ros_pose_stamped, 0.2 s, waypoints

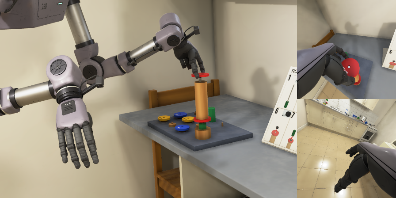R 307 -393 229, 24 -2 -97, 28 -96 9, 96, tips 15 -12 123, 26 105 124, 5 106 125, -16 106 122, -40 102 103. L 477 352 266, 31 -11 -94, -6 -99 10, 41, tips 15 -8 125, 24 -83 125, 5 -45 63, -12 -42 56, -28 -40 51. Base. Camera 702 -1442 623, -22 95 -24, 97 21 -7
right_pose: {position: {x: 0.3074, y: -0.3929, z: 0.2286}, orientation: {x: 0.982, y: 0.145, z: 0.117, w: 0.028}}
right_gripper: {position: 0.0960}
right_thumb: {thumb_x: 0.0150, thumb_y: -0.0120, thumb_z: 0.1231}
right_index: {index_x: 0.0259, index_y: 0.1054, index_z: 0.1244}
right_middle: {middle_x: 0.0050, middle_y: 0.1063, middle_z: 0.1253}
right_ring: {ring_x: -0.0161, ring_y: 0.1062, ring_z: 0.1217}
right_little: {little_x: -0.0397, little_y: 0.1020, little_z: 0.1032}
left_pose: {position: {x: 0.4765, y: 0.3518, z: 0.2661}, orientation: {x: 0.986, y: -0.024, z: 0.159, w: 0.053}}
left_gripper: {position: 0.0408}
left_thumb: {thumb_x: 0.0146, thumb_y: -0.0079, thumb_z: 0.1246}
left_index: {index_x: 0.0237, index_y: -0.0827, index_z: 0.1255}
left_middle: {middle_x: 0.0050, middle_y: -0.0448, middle_z: 0.0632}
left_ring: {ring_x: -0.0117, ring_y: -0.0422, ring_z: 0.0556}
left_little: {little_x: -0.0276, little_y: -0.0395, little_z: 0.0509}
base: {forward: 0.0000, left: 0.0000, turn_left: 0.000}

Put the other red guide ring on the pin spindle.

right_pose: {position: {x: 0.3071, y: -0.3927, z: 0.2287}, orientation: {x: 0.982, y: 0.145, z: 0.117, w: 0.028}}
left_pose: {position: {x: 0.4766, y: 0.3525, z: 0.2636}, orientation: {x: 0.985, y: -0.023, z: 0.159, w: 0.059}}
left_gripper: {position: 0.0257}
left_thumb: {thumb_x: 0.0152, thumb_y: -0.0180, thumb_z: 0.1242}
left_index: {index_x: 0.0228, index_y: -0.0736, index_z: 0.1251}
left_middle: {middle_x: 0.0050, middle_y: -0.0448, middle_z: 0.0631}
left_ring: {ring_x: -0.0115, ring_y: -0.0418, ring_z: 0.0562}
left_little: {little_x: -0.0273, little_y: -0.0392, little_z: 0.0514}
base: {forward: -0.0001, left: 0.0001, turn_left: 0.000}
